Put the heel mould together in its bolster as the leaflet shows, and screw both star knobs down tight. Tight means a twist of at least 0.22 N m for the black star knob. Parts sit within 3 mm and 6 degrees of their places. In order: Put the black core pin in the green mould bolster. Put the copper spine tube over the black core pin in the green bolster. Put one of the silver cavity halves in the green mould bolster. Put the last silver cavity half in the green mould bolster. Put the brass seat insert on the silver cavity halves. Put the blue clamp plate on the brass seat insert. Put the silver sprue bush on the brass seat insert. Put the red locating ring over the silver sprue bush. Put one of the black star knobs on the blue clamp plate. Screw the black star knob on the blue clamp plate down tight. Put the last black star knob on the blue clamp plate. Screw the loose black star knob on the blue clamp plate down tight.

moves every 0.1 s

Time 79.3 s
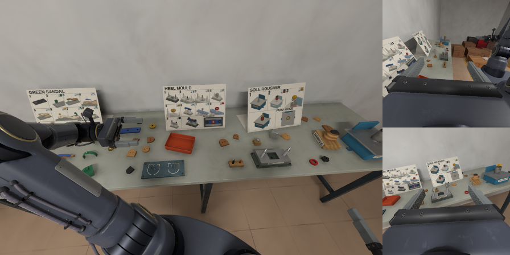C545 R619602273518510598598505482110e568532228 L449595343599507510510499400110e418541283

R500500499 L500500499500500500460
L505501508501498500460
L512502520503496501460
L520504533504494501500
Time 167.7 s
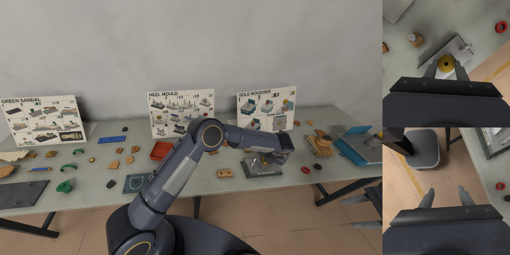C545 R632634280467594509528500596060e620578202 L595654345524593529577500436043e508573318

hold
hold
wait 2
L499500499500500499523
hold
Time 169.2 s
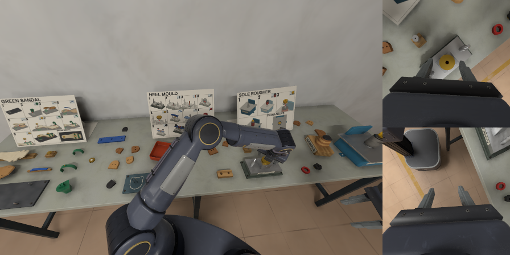C545 R631634280467594509528500596060e620578202 L593648345524592529578499438066e506570318

L464463500500488501500
L454465502500485501500
L452470503499484500500
L449476506499483500500
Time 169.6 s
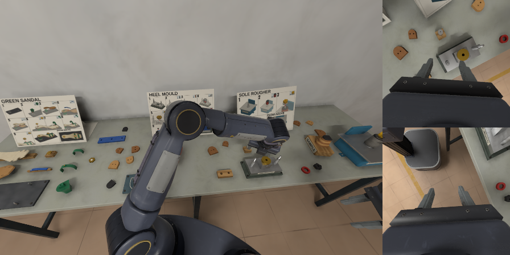C545 R632634280467594509528500596060e620578202 L575634347518593533590499456066e493557316

L447483510499483501500
L446492514499483501500
L446498517499483500500
L444503519499484500500
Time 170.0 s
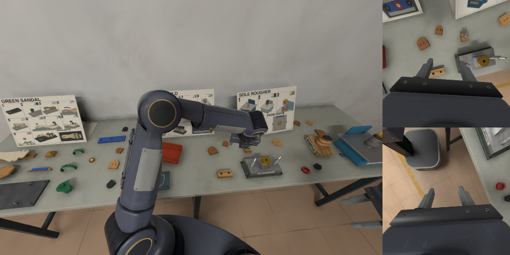C545 R632634280467594509528500596060e620578203 L552631354509593535598498480066e478549315

L443505520499484500500
L445506520499484500500e475492495
L445506520499483500500
L445505520499483500500
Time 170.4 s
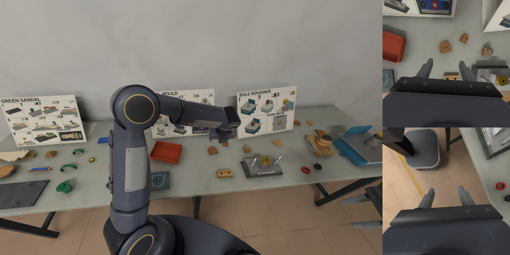C545 R632634280467594509528500596060e620578203 L529634363501594535600498504066e466545313

L445505520499484500500
L443506521499484501500
L445506520499484500500
L445506519499484500500
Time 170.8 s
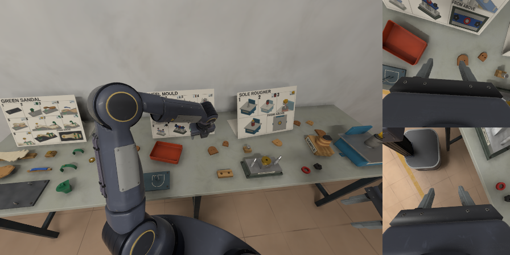C545 R632634280467594509528500596060e620578202 L506636372493594533596498528066e456543312

L445506519499484500500
L445506519499483500500
L446505520500483500500
L446506519500484500500
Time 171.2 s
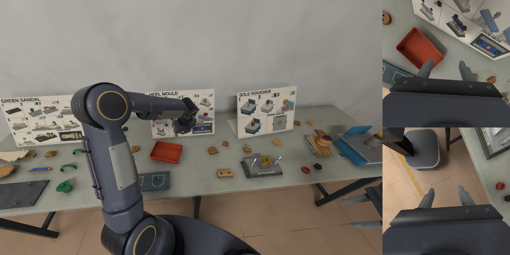C545 R632634280467594509528500596060e620578202 L483639381485595529586498551066e449544312

L444506519499484500500
L444506518499484500500
L444507518499483500500
L446507515500484500500
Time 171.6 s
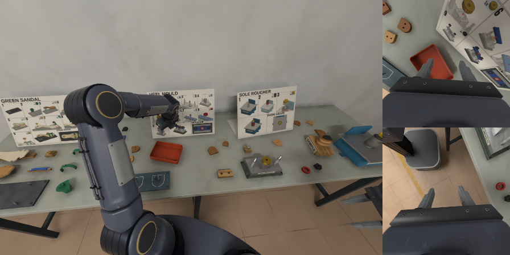C545 R632634280467594509528500596060e620578202 L460642389479595523571499570066e443546314

L444508514500484500500
L444509512500484500500
L443510510499484499500
L443510508500484499500
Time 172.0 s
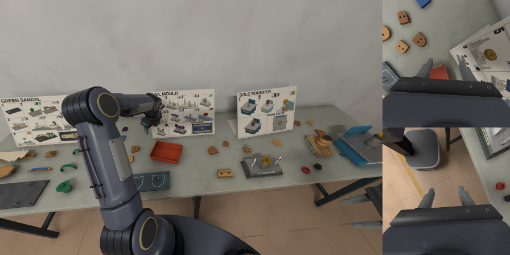C545 R632634280467594509528500596060e620578202 L436646394475596516553499585066e438550318

L444510506500484500500
L444511505500483500500
L443511505500483499500
L444511504500484499500
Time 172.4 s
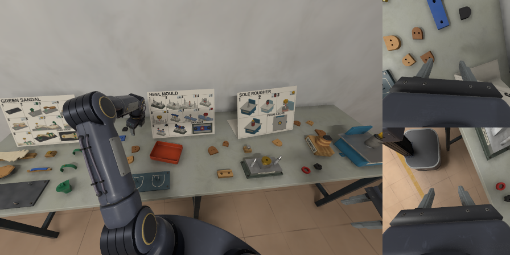C545 R632634280467594509528500596060e621578202 L412651397473596509530499595066e432556322

L444511504500484500500
L444511503500484500500e475525511
L445511503500484499500e470530509
L444511503500484499500e470534509
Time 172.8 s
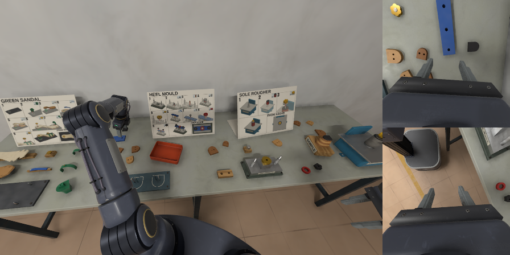C545 R632634280467594509528500596060e621578202 L389656399473596502507500600066e422567327

L447511504500485500500e473538510
L454509503500487500500e478536508
L466507501501490500500
L482503500501495500500
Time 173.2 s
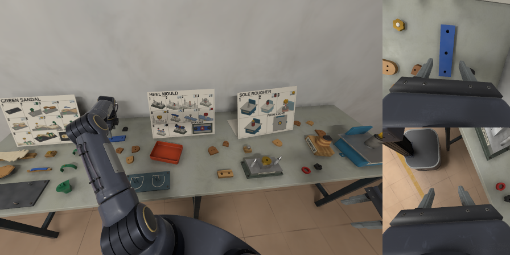C545 R632634280467594509528500596060e621578202 L372660400473596497489500599066e413581330

hold
L500499500
hold
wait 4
L501499499
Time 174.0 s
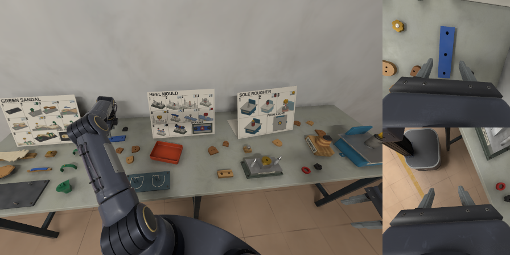C545 R632634280467594509528500596060e621578202 L371660400473596497489500599066e412582331

hold
hold
hold
L497509499500499500500
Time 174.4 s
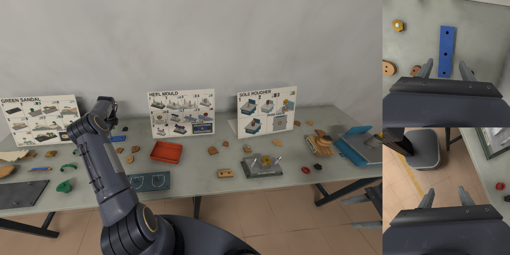C545 R632634280467594509528500596060e621578202 L371660400473596498489499599066e412582331

L494518498
L492525497
L492526497
L493523498
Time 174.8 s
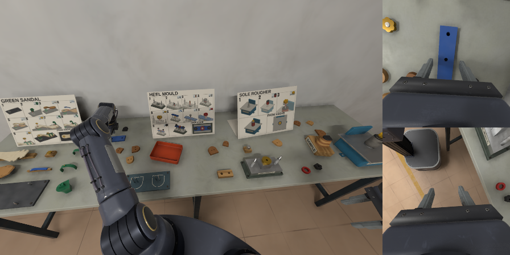C545 R632634280467594509528500596060e621578202 L368671400473596497488500599066e411588332

L494518498
L497509499
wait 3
L500499499500500500460
L500499499500500500460
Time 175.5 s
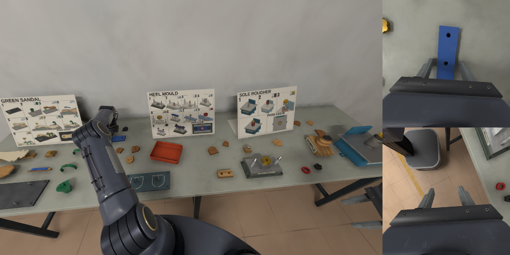C545 R632634280467594509528500596060e621578202 L367675400473596497488500599066e410591333

L500500499500500500460
hold
L500499499500500500460
L500499499500500500460
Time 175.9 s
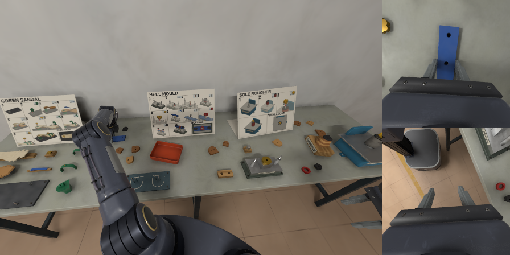C545 R632634280467594509528500596060e621578202 L367675400473596497488500599044e410591333

L500499499500500500490
L500499499500500500490
L500499499500500500490
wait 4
L500485499
L502471499500501500500
L510464498500504501500
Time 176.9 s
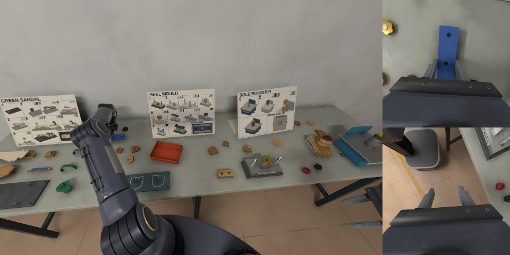C545 R632634280467594509528500596060e621578202 L367669399473596497489500599044e410588332

L520468496500508500500
L531478495500512500500
L541487493500517500500
L547493493500519500500
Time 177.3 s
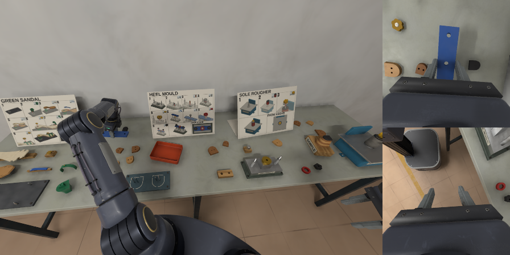C545 R632634280467594509528500596060e621578202 L380660398472596502507500600044e413573326

L547493492500519500500
L547493492500519500500
L547493492500519499500
L547493492500519499500
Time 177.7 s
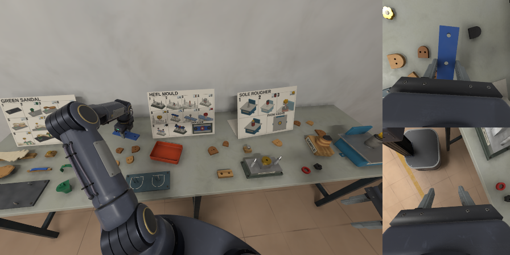C545 R632634280467594509528500596060e621578202 L397658395473596509531500595044e417563320

L548493493500519500500
L547493493500518500500
L547493492499518500500
L547494492500519500500
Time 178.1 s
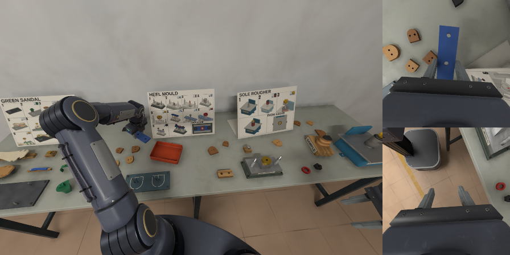C545 R632634280467594509528500596060e621578202 L420655391477596516559500581044e422556317

L546494492500519500500
L547494492500519499500
L548493492500519499500
L547493492500518500500
